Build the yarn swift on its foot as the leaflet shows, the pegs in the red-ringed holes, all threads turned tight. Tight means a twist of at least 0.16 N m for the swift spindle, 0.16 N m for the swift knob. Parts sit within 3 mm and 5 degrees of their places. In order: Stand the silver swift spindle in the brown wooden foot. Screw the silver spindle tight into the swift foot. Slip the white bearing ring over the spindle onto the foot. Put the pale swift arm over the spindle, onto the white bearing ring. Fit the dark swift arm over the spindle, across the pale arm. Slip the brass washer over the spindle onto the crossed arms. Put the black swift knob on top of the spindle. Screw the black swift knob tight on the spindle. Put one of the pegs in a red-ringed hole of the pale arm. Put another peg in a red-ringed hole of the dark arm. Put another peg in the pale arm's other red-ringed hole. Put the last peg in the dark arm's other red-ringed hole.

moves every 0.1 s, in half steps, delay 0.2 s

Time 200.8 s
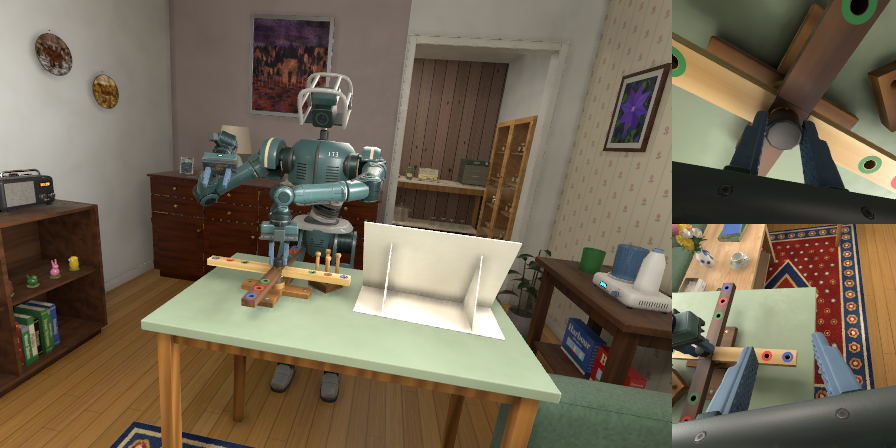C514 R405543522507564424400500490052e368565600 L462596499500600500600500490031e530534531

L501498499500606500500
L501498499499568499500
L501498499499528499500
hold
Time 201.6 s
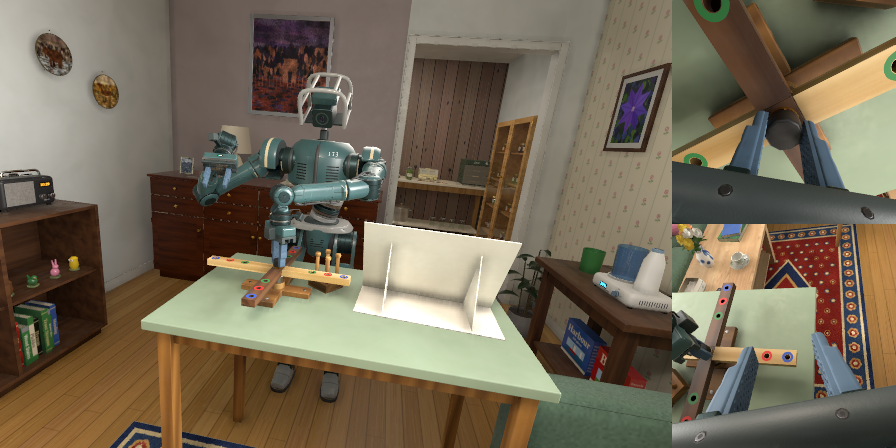C514 R405543522507564424400500490052e368565600 L462596498500600500562500421031e530533530

hold
L499500501499494499500
L500500500499456499500
L500500500500414500500
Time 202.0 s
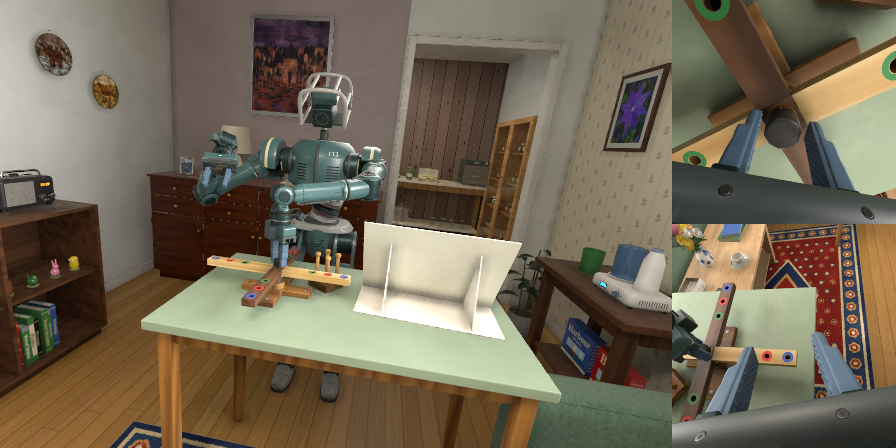C514 R405543522507564424400500490052e368565600 L462595498500600500563500422042e530533530

L500502500500392500500
L500502500500390500500
L499500501500390500500e503510503
L500500500499388501500
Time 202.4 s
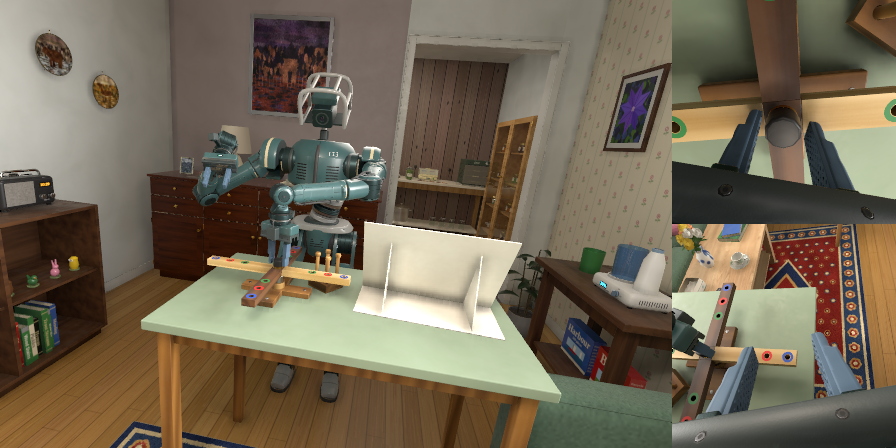C514 R405543522507564424400500490052e368565600 L462595498500600500592500461042e530534531

L500500500499388501500
L500500500500388500500
L500500500500388500500
L500500500500388500500
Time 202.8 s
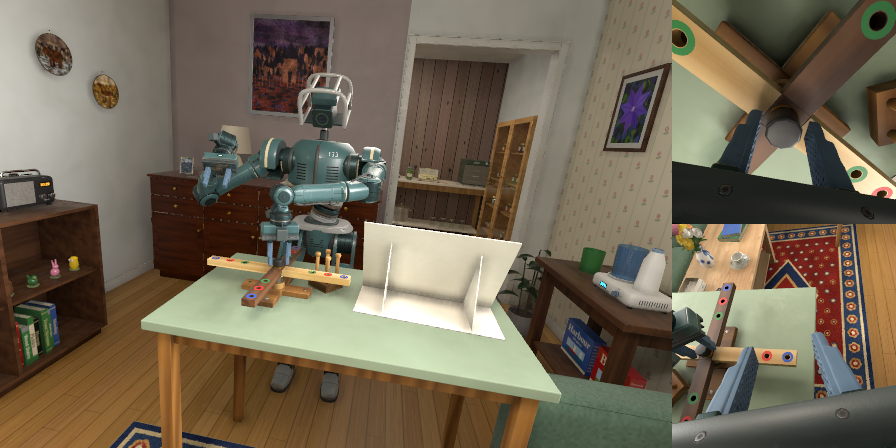C514 R405543522507564424400500490052e368565600 L462596498500600500592500539042e530535531

L500500500500388500500
L500500500500388500500
L499500501499388499500
L500500500499388499500
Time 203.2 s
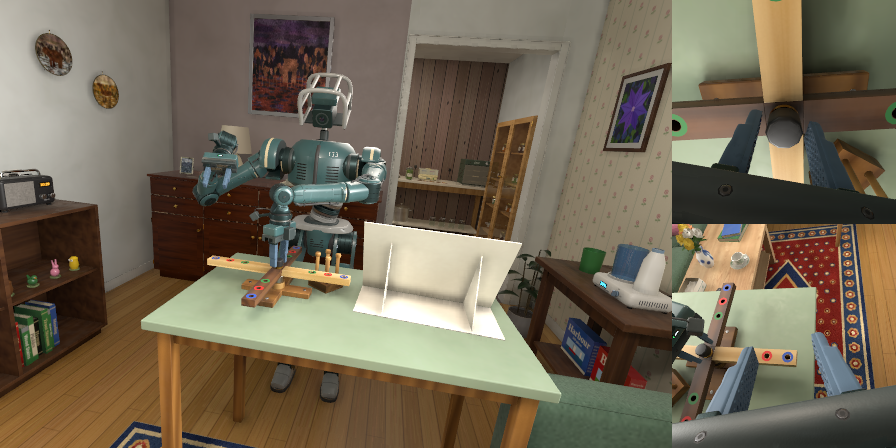C514 R405543522507564424400500490052e368565600 L462595498500600500536500593042e530536531

L500500500499388501500
L500500500499388501500e503516503
L501500501500388500500
L500502500500388500500
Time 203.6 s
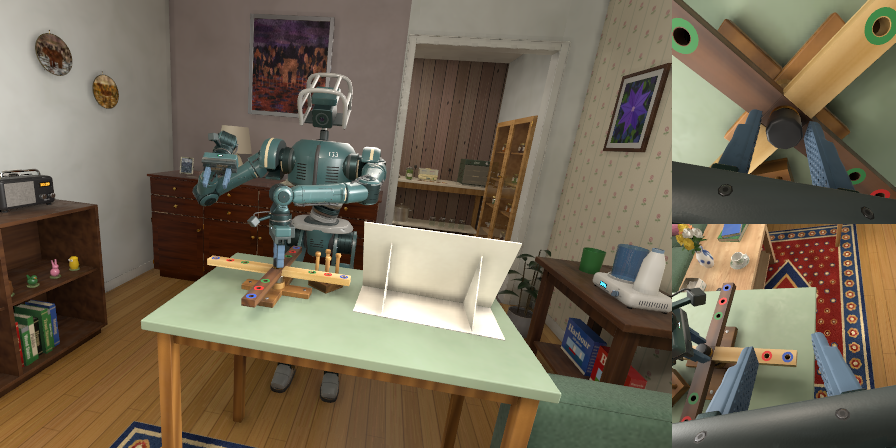C514 R405543522507564424400500490052e368565600 L462595498500600500450500586042e530538531

L500500500499388499500
L500500500499390499500
L499500501500390500500
L500502500500396500500
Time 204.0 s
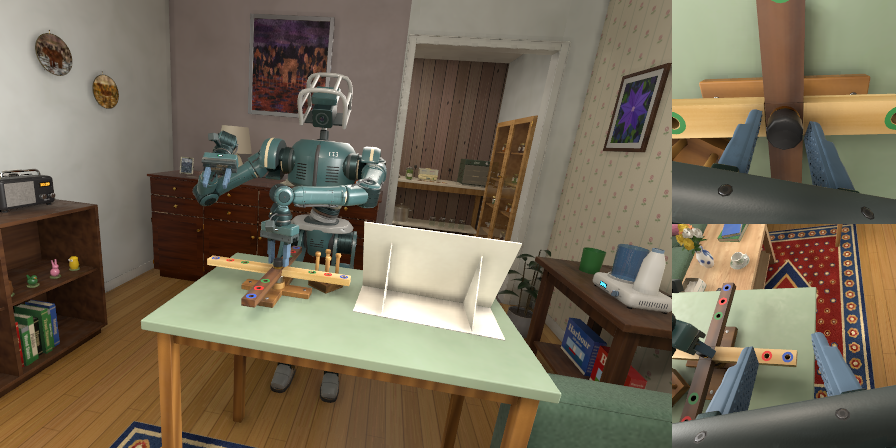C514 R405543522507564424400500490052e368565600 L462595498500600500403500524042e529540532

L500500500500432500500
hold
L500500500500496500500
hold
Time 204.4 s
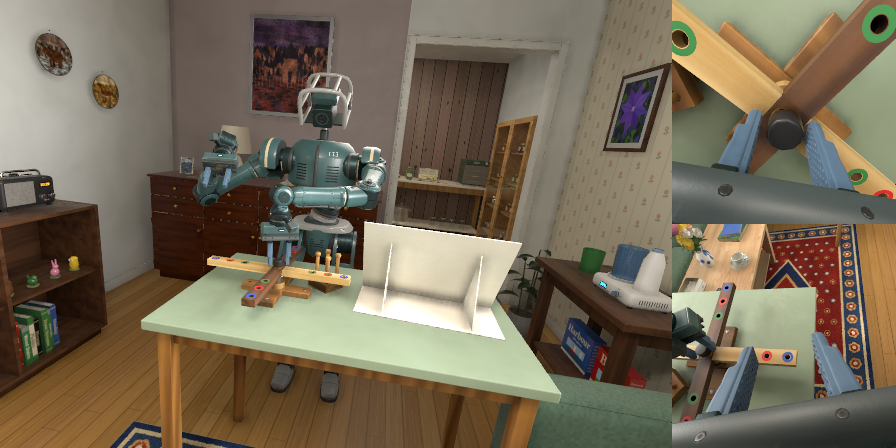C514 R405543522507564424400500490052e368565600 L462596498500600500406500467042e529541532

L500500500500500500460
L500500500500500500460
L500500500500500500464
hold
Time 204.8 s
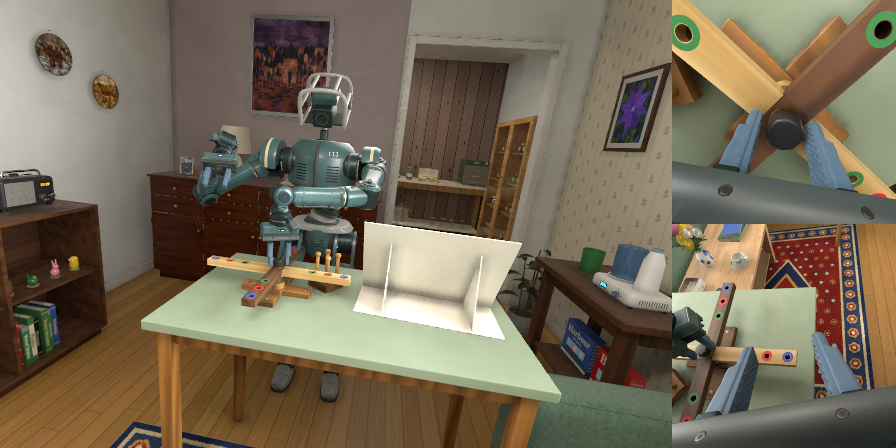C514 R405543522507564424400500490052e368565600 L462596498500600500406500465037e529541532

L501500501500508500500
L501500501500544500500
L501500501500584500500
L500500500500606500500
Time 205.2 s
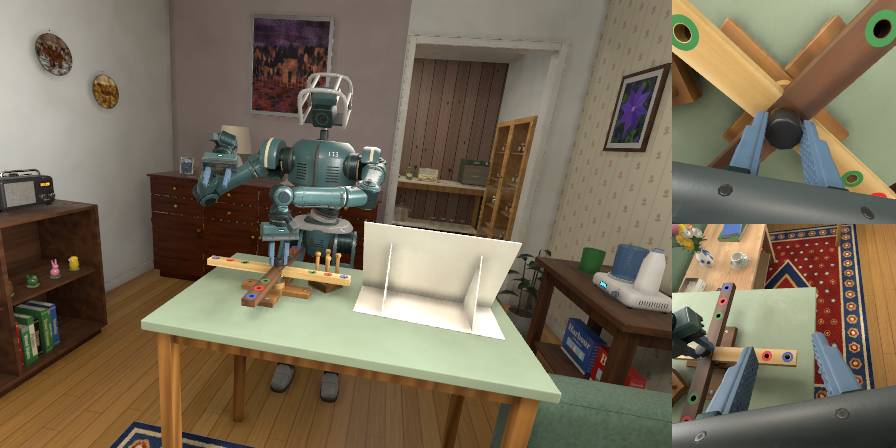C514 R405543522507564424400500490052e368565600 L461596498500600500406500467031e529541532

L500500500500612500500
L500500500500614500500
L501500501500612500500
L501500501501610499500
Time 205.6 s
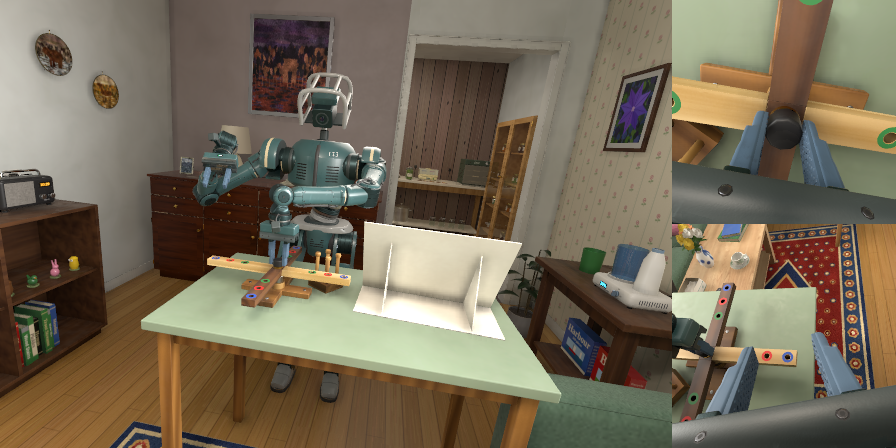C514 R405543522507564424400500490052e368565600 L461596498500600500406500533031e529539531

L500500500501610499500
L500498500503612500500
L500498500503612500500
L500498500501612499500
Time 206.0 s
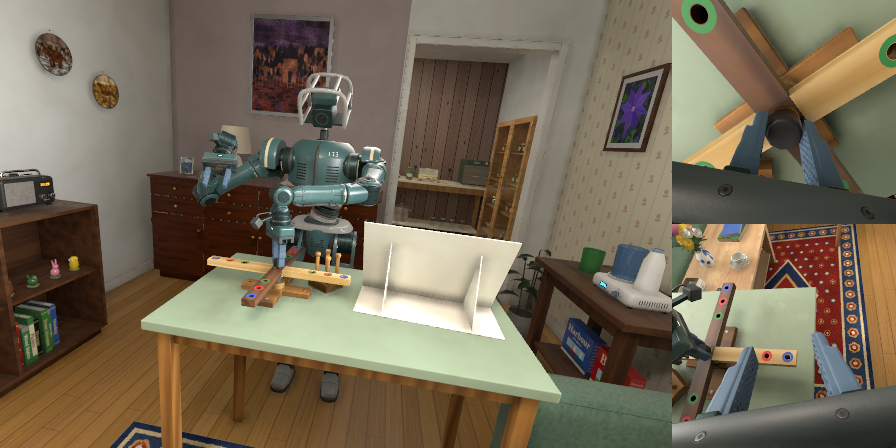C514 R405543522507564424400500490052e368565600 L461596498500600500457500590031e530537531

L500498500500612500500
L500498500503612500500
L500498500501610499500
L500498500501610499500
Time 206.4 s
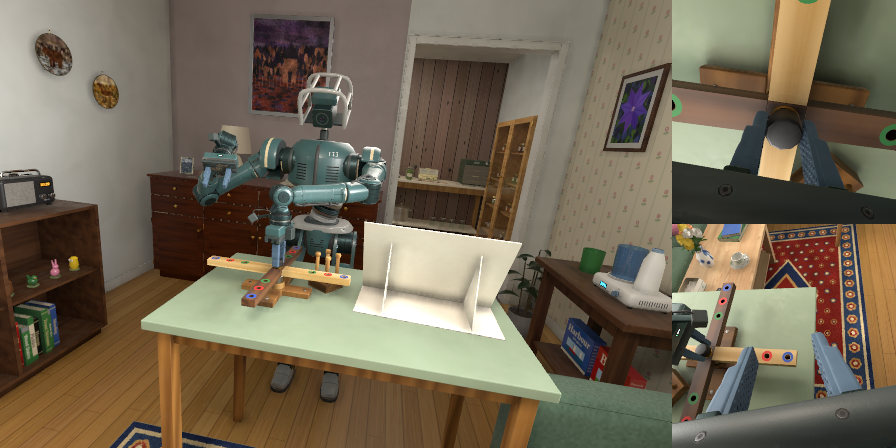C514 R405543522507564424400500490052e368565600 L462596498500600500544500590031e530536531

L500498500501612499500
L500498500501612499500
L500498500501608499500
L500498500501590499500
